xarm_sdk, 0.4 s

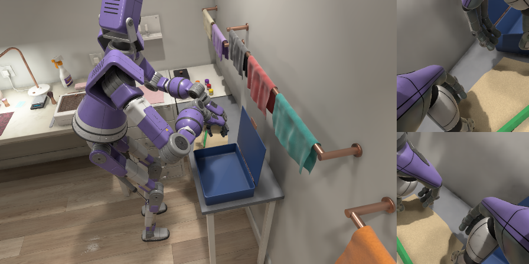R 437 -83 816, -1 0 -100, 99 10 -1, 39, tips 15 20 124, 21 74 125, 4 74 125, -12 75 122. L 462 43 769, -1 0 -100, -91 42 0, 39, tips 15 -20 124, 21 -74 125, 4 -74 126, -12 -74 122. Base. Camera 232 -1137 1757, 8 75 -65, 99 -16 -6
right.set_servo_cartesian([437.0, -83.1, 815.8, -179.6, -0.2, 96.0])
right.set_gripper_position(348)
right.move_thumb(15.0, 20.0, 124.2)
right.move_index(20.7, 74.2, 125.4)
right.move_middle(4.2, 74.4, 125.1)
right.move_ring(-12.4, 74.9, 121.7)
left.set_servo_cartesian([461.7, 43.1, 769.4, 179.8, -0.2, -114.6])
left.set_gripper_position(342)
left.move_thumb(15.0, -20.4, 124.1)
left.move_index(21.3, -73.6, 125.2)
left.move_middle(4.0, -74.4, 125.8)
left.move_ring(-12.4, -74.4, 121.6)
base.move(0.0, 0.0, 0.0)

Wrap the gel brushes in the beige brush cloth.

right.set_servo_cartesian([448.3, -77.9, 788.9, -179.8, -0.2, 95.5])
right.set_gripper_position(346)
right.move_thumb(14.9, 20.2, 124.2)
right.move_middle(4.1, 74.8, 125.2)
right.move_ring(-12.5, 74.7, 121.7)
left.set_servo_cartesian([478.4, 47.1, 753.8, 179.9, -0.3, -114.5])
left.set_gripper_position(344)
left.move_thumb(15.1, -20.8, 123.9)
left.move_index(21.3, -73.7, 125.1)
left.move_middle(4.0, -74.7, 125.9)
left.move_ring(-12.5, -74.0, 121.5)
base.move(0.0, -0.1, 0.0)
